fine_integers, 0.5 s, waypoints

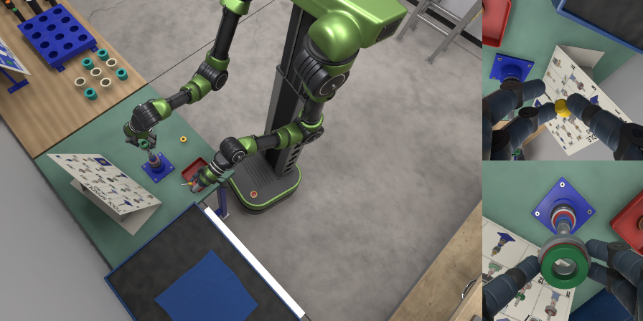R 620 -87 1105, 0 0 -100, -87 49 0, 38, tips 0 -27 145, 12 28 147, -12 28 146. L 525 182 1131, 51 -27 -82, 75 61 26, 12, tips 0 12 146, 12 -24 147, -12 -11 147. Base. Camera 592 595 2257, -23 -33 -92, -86 51 3
61966,-8664,110452,-15793,27142,-51,3811,0,-2736,14492,1152,2812,14675,-1151,2758,14624,52481,18233,113069,11731,22397,-116,1234,0,1202,14575,1152,-2369,14658,-1151,-1114,14750,0,0,0

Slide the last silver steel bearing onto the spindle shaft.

62022,-8760,105374,-15795,27144,-52,2333,0,-1630,14212,1152,1668,14429,-1152,1814,14418,52460,18237,113075,11729,22396,-118,0,0,442,14289,1151,-2437,14706,-1151,53,14306,-3,-1,0
